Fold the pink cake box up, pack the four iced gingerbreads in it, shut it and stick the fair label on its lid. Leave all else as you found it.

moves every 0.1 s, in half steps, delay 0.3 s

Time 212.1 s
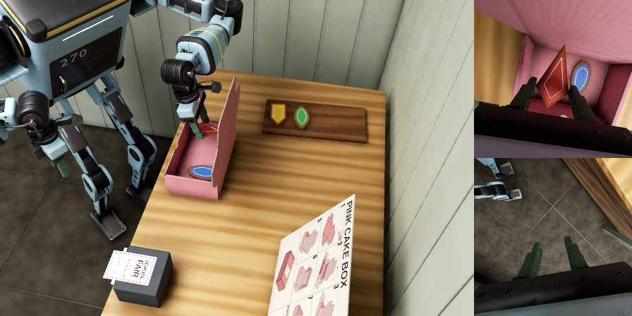C549 R382734451500600500570500429040e305679440 L474743495526596495479500402057e493693569

L500582502e496536504
L500578502
L500562500
L498546500
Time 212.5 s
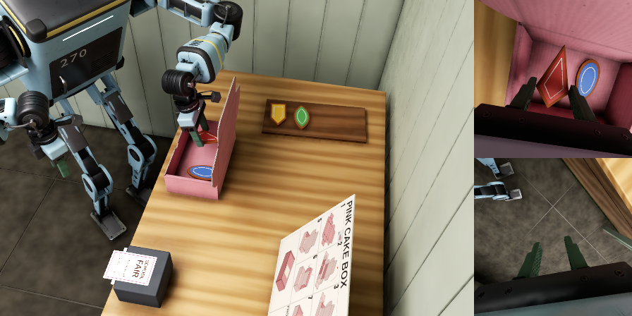C549 R381734451500600500570500429040e305679440 L473752496526597495479500402057e492698569

L498532500500500500511
L500516500
hold
hold
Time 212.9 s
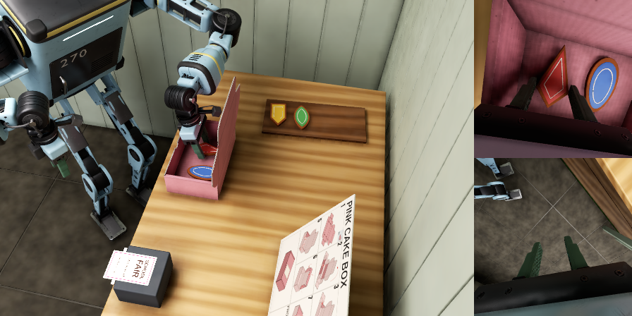C549 R381734451500600500570500429040e305679440 L473767496526597495479500402059e491705569

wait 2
L500476500
L500448500
L500422500e510456501
L500410504500500502506e512450503
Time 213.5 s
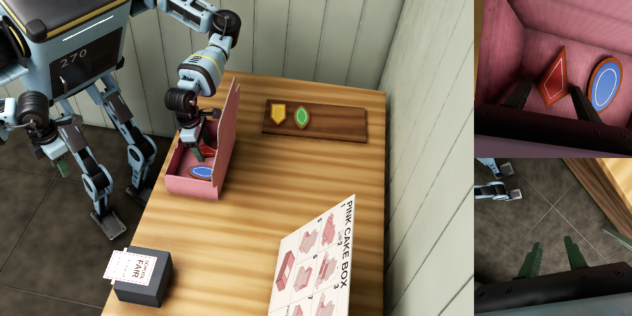C549 R381734451500600500570500429040e305679440 L473769496526597495479500402068e491706569

L506410524500500506500e520454523
L514426549503500510500
L522454577503500514500
L523486599505500518500
